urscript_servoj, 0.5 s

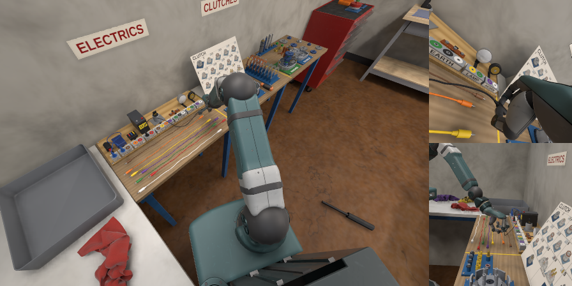R joints 4 53 86 -8 -10, 765 -46 922, 21 -13 -97, 98 7 20, 0, tips 18 36 105, 18 57 108, 6 44 63. Torso joints 687. Base. Camera 10 151 1629, 56 -18 -81, -30 -95 0
servoj([0.0770, 0.9182, 1.5087, -0.1444, -0.1820])
rq_move(255)
set_thumb([0.018, 0.036, 0.105])
set_index([0.018, 0.057, 0.108])
set_middle([0.006, 0.044, 0.063])
set_torso([0.687])
set_base([0.000, 0.000, 0.0000])

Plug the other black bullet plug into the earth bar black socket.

servoj([0.0377, 0.8076, 1.7414, -0.5055, 0.5534])
rq_move(254)
set_thumb([0.019, 0.045, 0.101])
set_index([0.020, 0.047, 0.102])
set_middle([0.006, 0.045, 0.062])
set_base([0.000, 0.000, -0.0002])
